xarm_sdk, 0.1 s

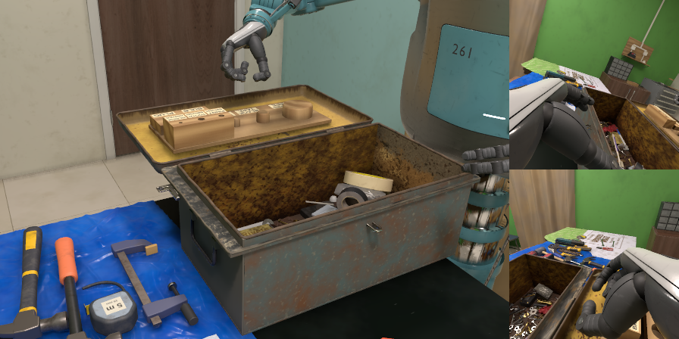R 474 -286 1018, 21 61 -76, 97 -20 11, 8, tips 17 29 107, 18 62 108, 6 43 74. L 377 159 1004, 1 -92 -39, -99 4 -12, 96, tips 15 12 123, 21 -106 124, 4 -106 125. Base. Camera 1089 452 1321, -58 -68 -45, -77 64 2
right.set_servo_cartesian([473.9, -286.5, 1018.3, 172.0, -39.5, 83.3])
right.set_gripper_position(74)
right.move_thumb(17.5, 29.4, 106.8)
right.move_index(18.2, 62.3, 108.2)
right.move_middle(6.1, 43.3, 74.3)
left.set_servo_cartesian([377.2, 159.2, 1004.2, -163.1, -65.6, -107.8])
left.set_gripper_position(850)
left.move_thumb(15.1, 11.9, 123.1)
left.move_index(21.2, -105.6, 124.3)
left.move_middle(4.1, -106.2, 125.3)
base.move(0.0, 0.0, 0.0)

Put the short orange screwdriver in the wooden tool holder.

right.set_servo_cartesian([487.1, -259.1, 1028.8, 173.1, -36.4, 83.1])
right.set_gripper_position(47)
right.move_thumb(17.5, 31.4, 104.8)
right.move_index(19.2, 55.3, 105.2)
right.move_middle(6.1, 43.3, 72.3)
left.set_servo_cartesian([377.2, 159.2, 1004.2, -163.1, -65.7, -107.8])
base.move(0.0, -0.1, 0.0)
